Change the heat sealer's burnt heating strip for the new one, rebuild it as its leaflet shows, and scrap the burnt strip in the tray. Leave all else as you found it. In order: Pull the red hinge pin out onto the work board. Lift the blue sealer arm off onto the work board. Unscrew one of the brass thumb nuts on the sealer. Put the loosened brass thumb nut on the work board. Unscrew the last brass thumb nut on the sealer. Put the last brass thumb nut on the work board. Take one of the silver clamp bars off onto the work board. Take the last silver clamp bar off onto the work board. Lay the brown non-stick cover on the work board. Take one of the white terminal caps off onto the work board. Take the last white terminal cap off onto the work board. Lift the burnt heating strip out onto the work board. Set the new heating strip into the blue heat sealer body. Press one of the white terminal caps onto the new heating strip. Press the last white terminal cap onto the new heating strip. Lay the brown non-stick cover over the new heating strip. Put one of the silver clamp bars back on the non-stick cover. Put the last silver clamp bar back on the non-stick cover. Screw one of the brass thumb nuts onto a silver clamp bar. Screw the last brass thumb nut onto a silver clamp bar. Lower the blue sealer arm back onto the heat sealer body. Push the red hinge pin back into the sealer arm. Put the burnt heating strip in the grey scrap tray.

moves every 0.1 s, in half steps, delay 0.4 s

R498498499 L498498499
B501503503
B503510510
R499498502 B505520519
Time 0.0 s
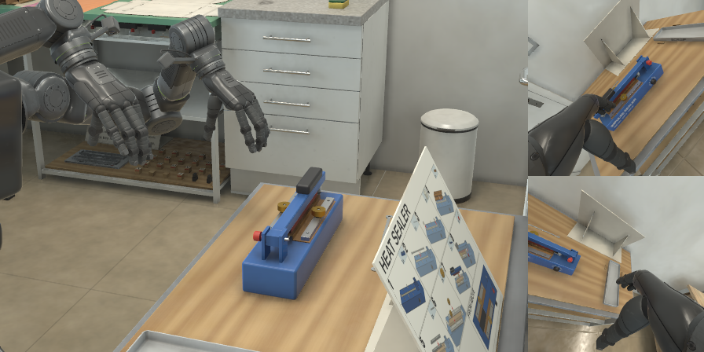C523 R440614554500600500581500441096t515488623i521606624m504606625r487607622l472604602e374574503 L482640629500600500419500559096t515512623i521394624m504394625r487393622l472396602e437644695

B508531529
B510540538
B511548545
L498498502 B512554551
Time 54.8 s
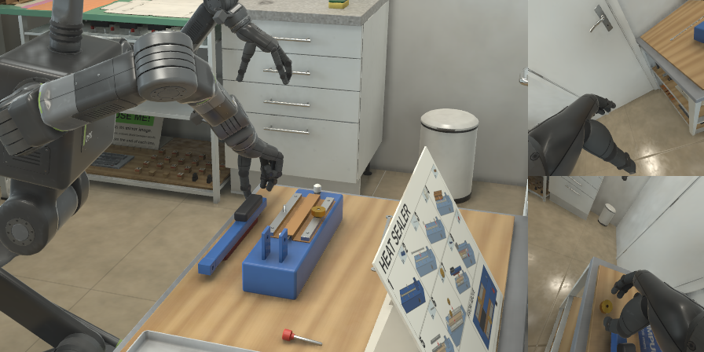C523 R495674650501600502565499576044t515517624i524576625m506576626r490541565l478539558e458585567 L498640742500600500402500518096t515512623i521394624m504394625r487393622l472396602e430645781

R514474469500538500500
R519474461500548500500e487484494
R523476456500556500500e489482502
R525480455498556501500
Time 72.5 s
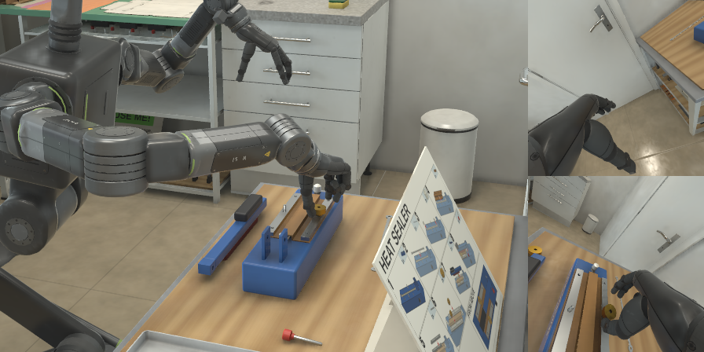C523 R527662601512598515563481576049t517513624i524576626m506577625r490540566l479540559e442612534 L498640741500600500402500518096t515512623i521394624m504394625r487393622l472396602e430645781

R470498532t503503501e497482499
R457498518t506500501
R455500491t505497501
R463500473t503495500
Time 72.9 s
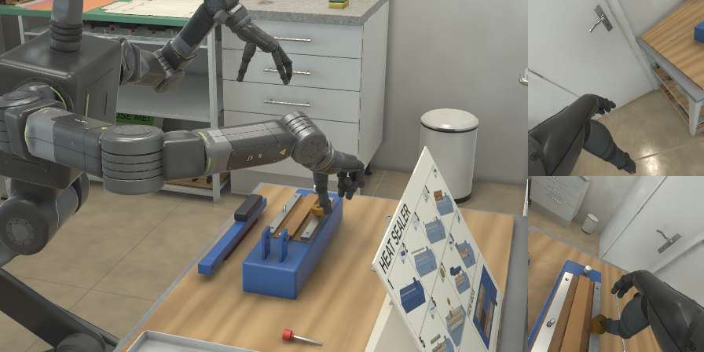C523 R533662606512598515562481576045t511517624i524576626m506577625r490540566l479540559e447614539 L499640742500600500402500518096t515512623i521394624m504394625r487393622l472396602e430645781

R484500456t501495500
R503498454t499495500
R513498460t497497500
R511500471498500501500t496499500
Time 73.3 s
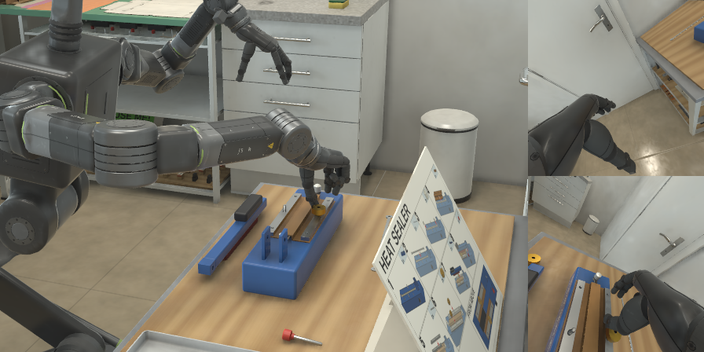C523 R526662609512598515562481576041t517521625i524576626m506577625r490540566l479540559e445611537 L498640742500600500402500518096t515512623i521394624m504394625r487393622l472396602e430645781

R496504486487498510500t497501499
R482506497478500518500t499502500e518466519
R482502501481500516500e515468517
R488500500e508482509
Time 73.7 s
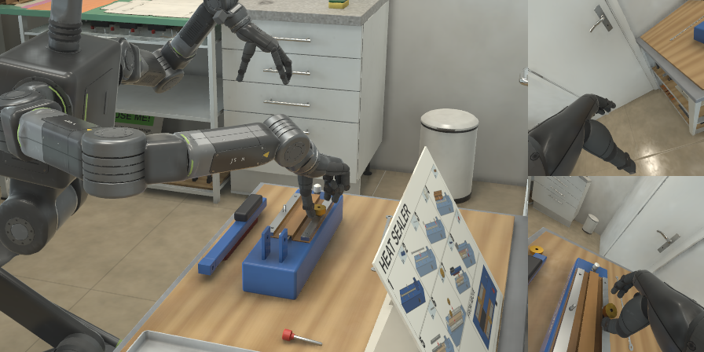C523 R526662601512598515563481576047t517515625i524576626m506577625r490540566l479540559e441613533 L498640741500600500402500518096t515512623i521394624m504394625r487393622l472396602e430645781

R496498498498500501500
hold
hold
hold
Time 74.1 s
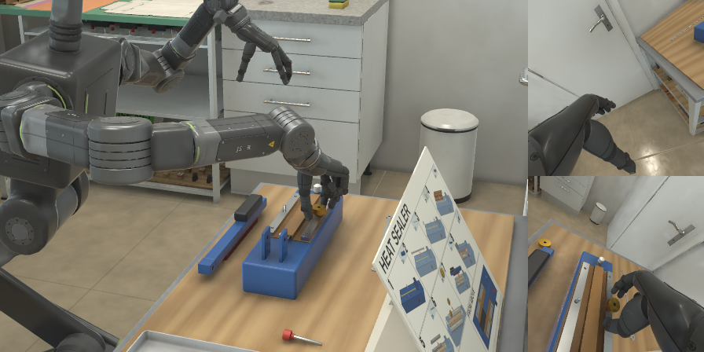C523 R524663600503600504563495577045t515517625i524576626m506577625r490540566l479540559e444609536 L498640742500600500402500518096t515512623i521394624m504394625r487393622l472396602e430645781

R498496501497500502500t500503500i500496500m500498501
R498496501492500507500t500506500i500494500m500496501
Ri500494500m500495500
Rt500505500i500494500m500494500
Rt500505500i500494500m500494500
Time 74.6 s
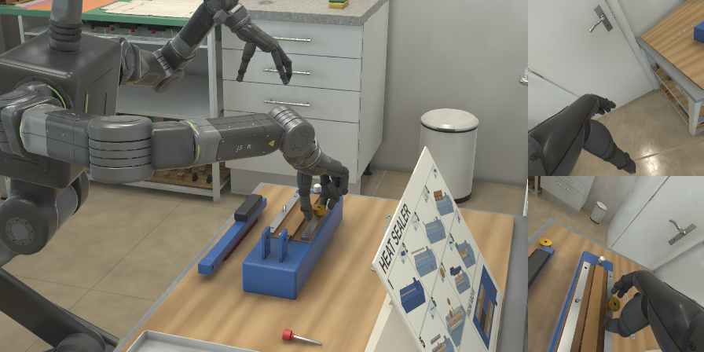C523 R524663599503600504563495577045t515517625i524576626m506577625r490540566l479540559e444608536 L498640741500600500402500518096t515512623i521394624m504394625r487393622l472396602e430645781

R499496498t500505500i500494500m500494500
R499496498500498500500t500505500i500494500m500494500
R499498498500494500500t500506500m500494500
R497498499500484500500t500503499i500499499m500494499
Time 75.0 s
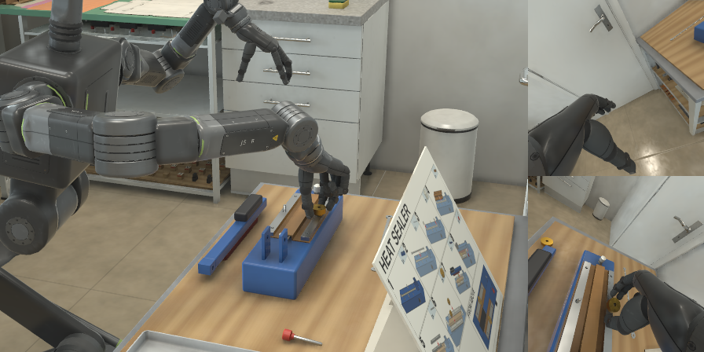C523 R524663600500600500563500577033t515523625i524570626m506572626r490540566l479540559e445607537 L499640742500600500402500518096t515512623i521394624m504394625r487393622l472396602e430645781

R497500499500468500500t500504499i499496499m500498499
R497500499500444500500t500509497i499493498m500496498r500501499l500500499
R499498498500422500500t500512497i499492498r500500497l500500497e539532539
R499498498500406500500m500495498
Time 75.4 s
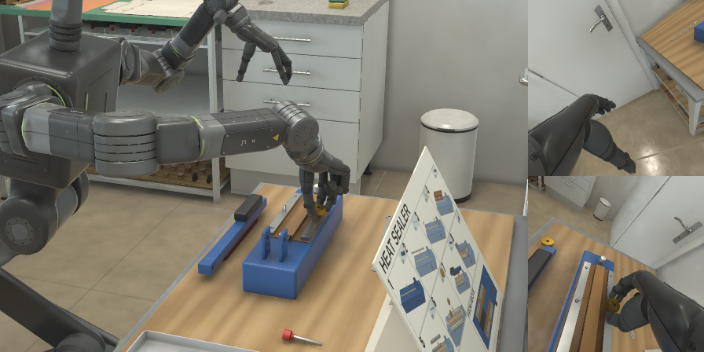C523 R524663600500600500562500578022t516527625i524564626m506565626r490540566l479540559e446607538 L498640742500600500402500518096t515512623i521394624m504394625r487393622l472396602e430645781

R497498499500400500500t501512497i498492498m500494498r500500497
R497498499500408500500t501514496m500493497r500500497l501501498
R497494499500422500500i498491498l501501498e551502583
R497490499500452500500t502515496r500500497l501501498
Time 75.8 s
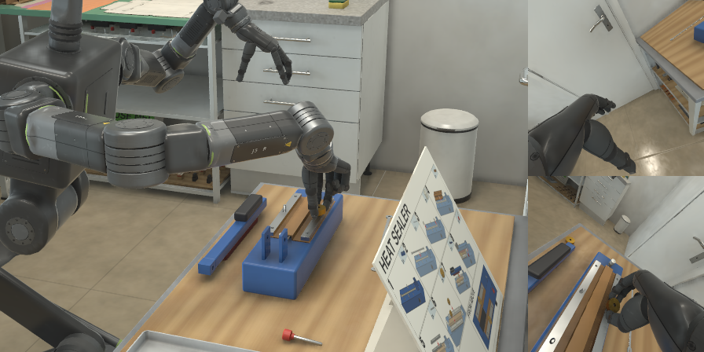C523 R524663600500600500534500594020t515529624i524563626m506564626r490540564l479540558e450612541 L498640741500600500402500518096t515512623i521394624m504394625r487393622l472396602e430645781

R497484499500478500500l500500498
R498480497r500501497l500500498
R499478498
R499482498l500501498
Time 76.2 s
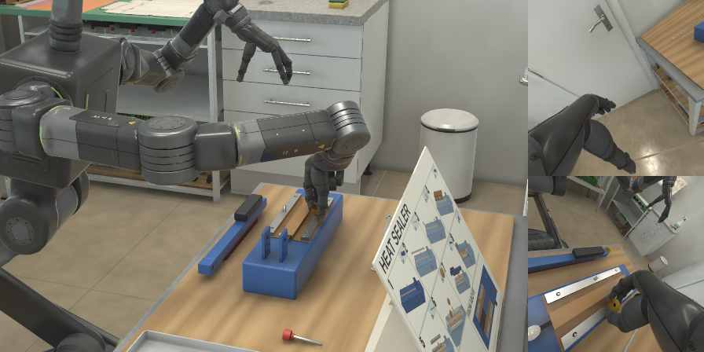C523 R524663600500600500474500596020t515529624i524563626m506564625r490540561l479540555e461616556 L499640742500600500402500518096t515512623i521394624m504394625r487393622l472396602e430645781

R497486499
Rr499501499
hold
hold
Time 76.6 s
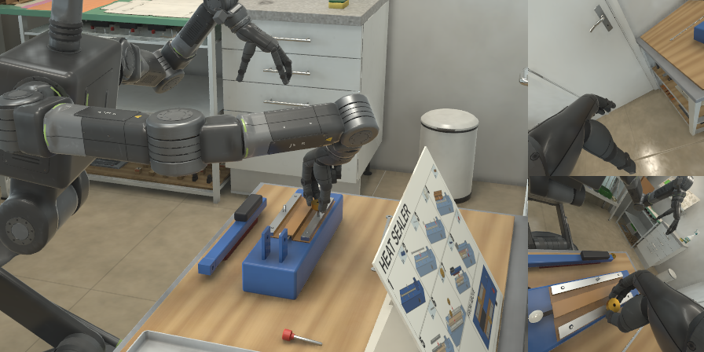C523 R524660600500600501464499593020t515529624i524563626m506563625r490541558l479541553e462614560 L498640741500600500402500518096t515512623i521394624m504394625r487393622l472396602e430645781

Rr500501499
hold
hold
R501492497500506500500
R504490495500512500500
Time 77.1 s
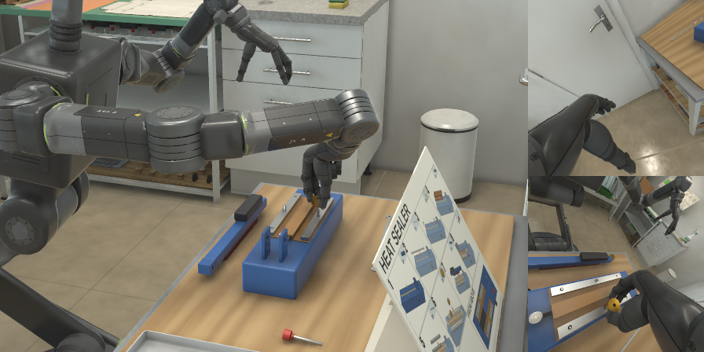C523 R524659600500600500465500594020t515529624i524563626m506563625r490542556l478542551e462613560 L498640742500600500402500518096t515512623i521394624m504394625r487393622l472396602e430645781

R506490494500516500500
R508494493500518500500
R509496492500524500500
R512498488500530500500
R515500486500536500500e487494478
R518500487500540500500
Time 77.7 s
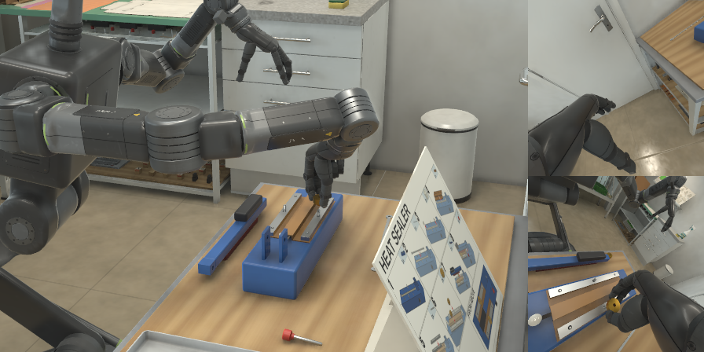C523 R525658599499600500470500596020t515529624i524563626m506563625r490542556l478542551e462613559 L498640742500600500402500518096t515512623i521394624m504394625r487393622l472396602e430645781

R520508486500544500500
R520516486500544500500
R515522486500536500500
R512522488500528500500
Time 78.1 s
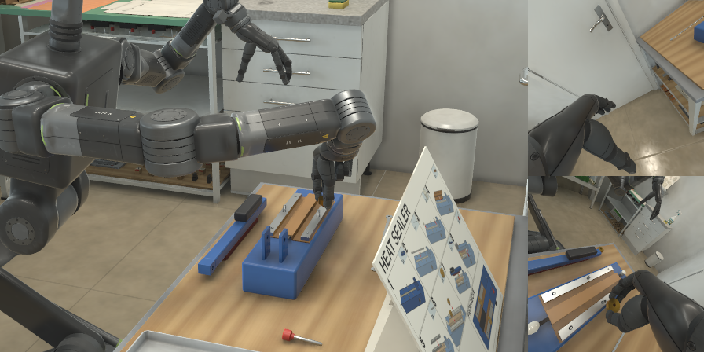C523 R527658597499600500489500599020t515529624i524563626m506563625r490542556l478542551e460613556 L498640741500600500402500518096t515512623i521394624m504394625r487393622l472396602e430645781

R515538486500536500500
R522558482500550500500e485516479
R527574479500560500500e485518479
R527572479502560499500e490518483
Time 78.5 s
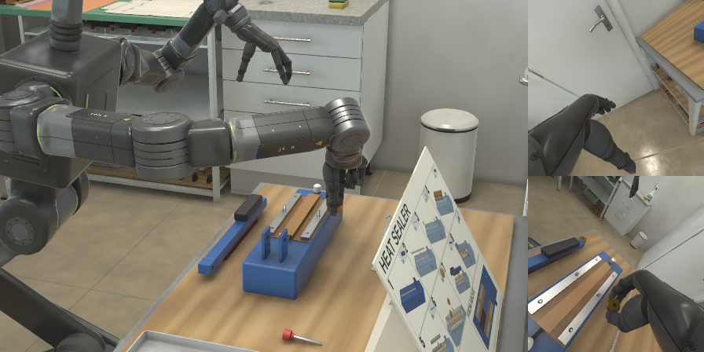C523 R531660595498600500516500599020t515529624i524563626m506563625r490542556l478542551e457614551 L498640741500600500402500518096t515512623i521394624m504394625r487393622l472396602e430645781

R520558486502546499500
R511536491502526499500
R504522495
R501520497500504500500t501511497i499493498m500496499r500501500
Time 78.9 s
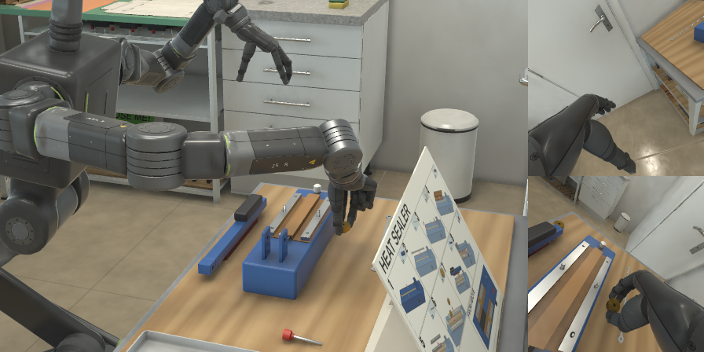C523 R536671592498600500545501589020t515529624i524563626m506563625r490542556l478542551e455616547 L498640741500600500402500518096t515512623i521394624m504394625r487393622l472396602e430645781

R497514499t500504499i500498499m500499499
R497508499t500499500i500501500m500501500r500499500
Rt500499500i500502500m500501500r500499500
Rt500498500i499502500m500502500
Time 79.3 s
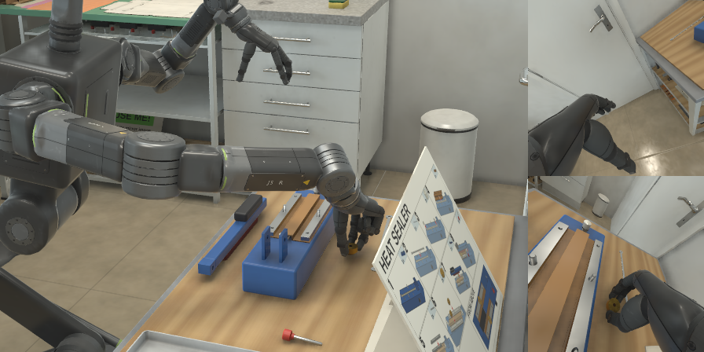C523 R539680590498600502563500578020t515529624i524563626m506563625r490542556l478542551e454619546 L498640742500600500402500518096t515512623i521394624m504394625r487393622l472396602e430645781

Rt500498500i500502500m500503500
Rt500494500i499507500m500506500r500500501l500499501
Rt500490500i500514499m500512500r500498503l500498504
Rt500492500i499516499m500510500r500499506l500499503
Rm500508500l501499506
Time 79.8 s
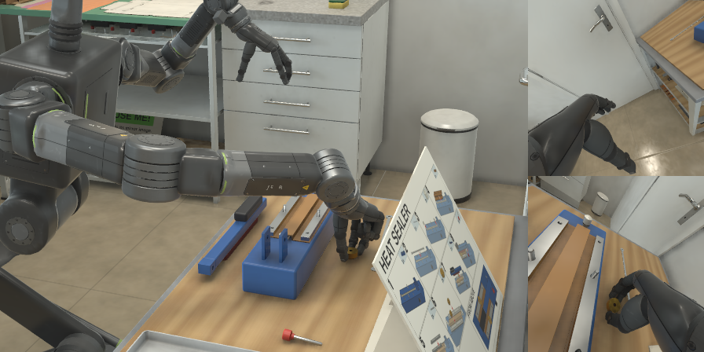C523 R539682590498600502564500577024t515527625i524565626m506565625r490542556l478542551e454621546 L498640742500600500402500518096t515512623i521394624m504394625r487393622l472396602e430645781

Ri500501500m500505500r500500503
R497492499i500496500r500500502l501499504
R497478499r500500502l500500502
R499466498m501499500r500500502l500500501
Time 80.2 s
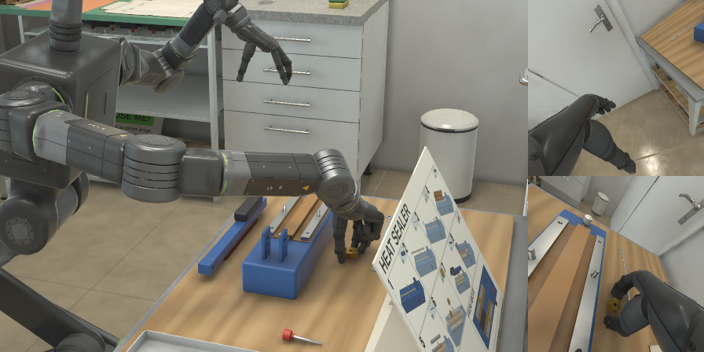C523 R539682590498600502564500577043t515519625i524577625m506575625r490540560l478540554e454621546 L498640741500600500402500518096t515512623i521394624m504394625r487393622l472396602e430645781

R499462498m500498501r500500502
R497472499m500497501r500500502
Rm500498500
hold
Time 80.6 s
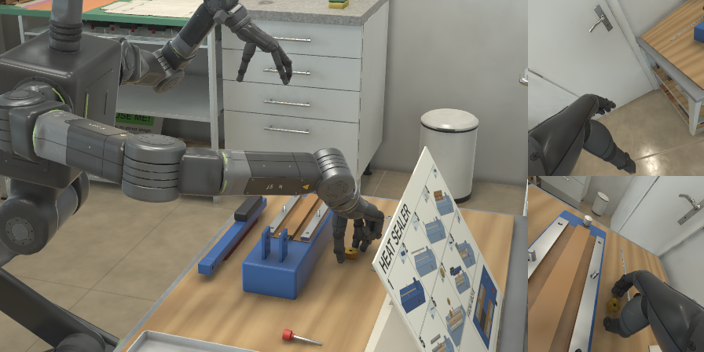C523 R539681590498600502564500577047t515517625i523577625m506579625r490540564l479539559e454620546 L499640741500600500402500518096t515512623i521394624m504394625r487393622l472396602e430645781

hold
hold
hold
Ri500501501m500499500
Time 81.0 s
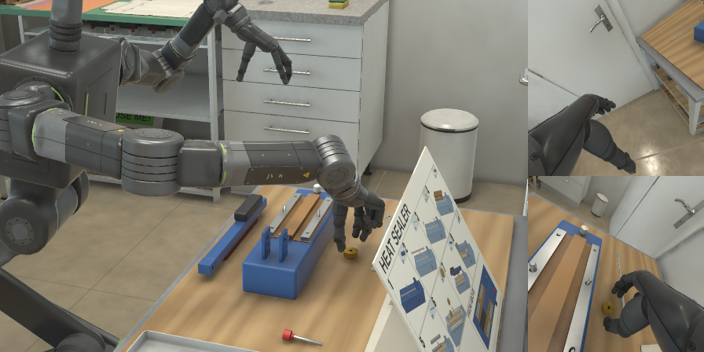C523 R539676591498600502564500577045t515517625i523577625m506577626r490540566l479539559e454618546 L498640742500600500402500518096t515512623i521394624m504394625r487393622l472396602e430645781

Rt500493501i499508502m499491497
Rt500483501i496519501m498475480
Rt500475499i495524498m499469459
Rt500478498i494520497m501478459
Rt500486497i495511497m501492471
Ri497504499m501499490
Rm500500495
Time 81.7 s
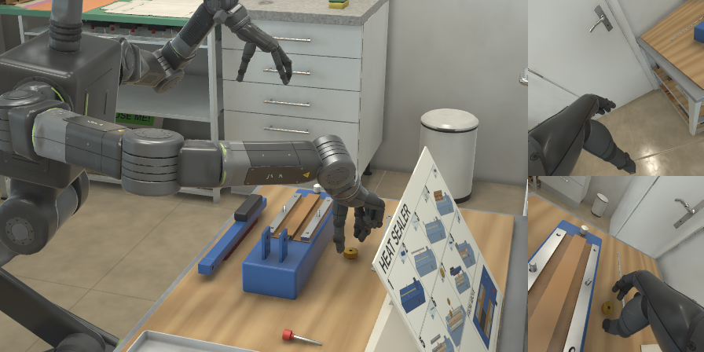C523 R539676590498600502564500577050t515510626i522586627m505565620r490540566l479539559e454618546 L498640741500600500402500518096t515512623i521394624m504394625r487393622l472396602e430645781

hold
hold
Rm500500499
hold
